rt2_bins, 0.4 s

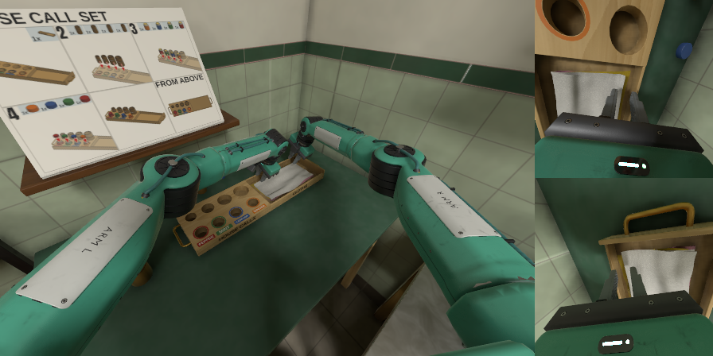R 890 -237 882, 33 20 -92, -79 -48 -39, 24. L 788 -77 881, 32 20 -93, 79 48 38, 24. Base. Head -8 40. Camera 142 -14 1421, 76 -11 -65, -14 -99 0

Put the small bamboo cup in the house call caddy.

0 127 127 160 130 125 126 200 128 127 159 130 126 128 200 128 128 128 128 128
